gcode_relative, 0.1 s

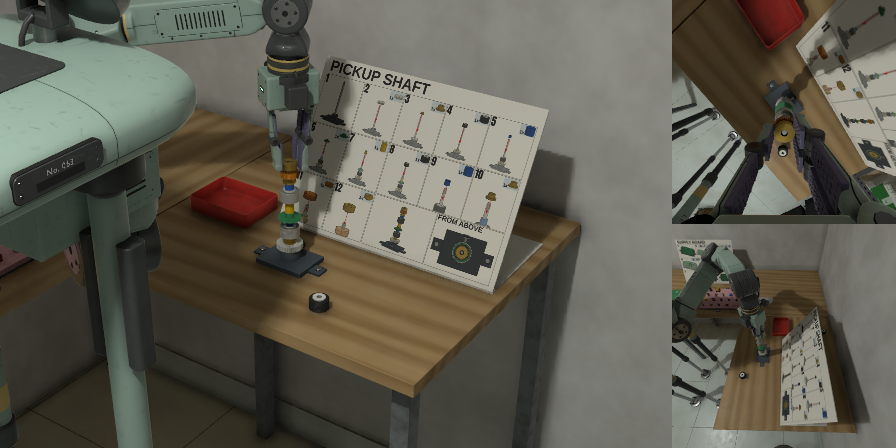R 600 -19 192, 0 0 -100, 82 -57 0, 24. Base. Camera -683 -969 953, 73 49 -48, 56 -83 1

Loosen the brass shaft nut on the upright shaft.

G91 G1 X0.6 Y0.3 Z0.1 A0.0 B0.0 C11.3 S0.0
